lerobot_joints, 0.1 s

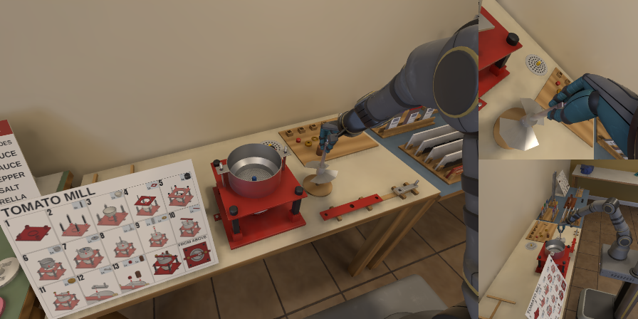R joints -1 28 -26 107 66 22 -72, 535 -134 958, 0 0 -100, 100 -6 0, 4, tips 10 32 105, 18 49 107, 3 48 106. Torso joints 591. Base. Camera 107 242 1409, 71 -17 -68, -29 -95 -6
{"j1.pos": -1.4, "j2.pos": 28.0, "j3.pos": -25.7, "j4.pos": 107.4, "j5.pos": 66.0, "j6.pos": 22.0, "j7.pos": -71.7, "grip.pos": 5, "thumb_x.pos": 10.4, "thumb_y.pos": 32.1, "thumb_z.pos": 105.2, "index_x.pos": 17.9, "index_y.pos": 48.7, "index_z.pos": 106.5, "middle_x.pos": 2.9, "middle_y.pos": 48.4, "middle_z.pos": 106.2, "t1.pos": 591.1, "forward.pos": 0.0, "left.pos": 0.0, "turn_left.pos": 0.0}

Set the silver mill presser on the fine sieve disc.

{"j1.pos": -14.8, "j2.pos": 20.2, "j3.pos": -37.9, "j4.pos": 105.9, "j5.pos": 46.1, "j6.pos": 27.7, "j7.pos": -48.5, "grip.pos": 0, "thumb_x.pos": 11.5, "thumb_y.pos": 43.2, "thumb_z.pos": 101.8, "index_x.pos": 17.7, "index_y.pos": 43.2, "index_z.pos": 104.9, "middle_x.pos": 3.4, "middle_y.pos": 43.9, "middle_z.pos": 104.4, "t1.pos": 591.1, "forward.pos": 0.0, "left.pos": -0.1, "turn_left.pos": 0.0}
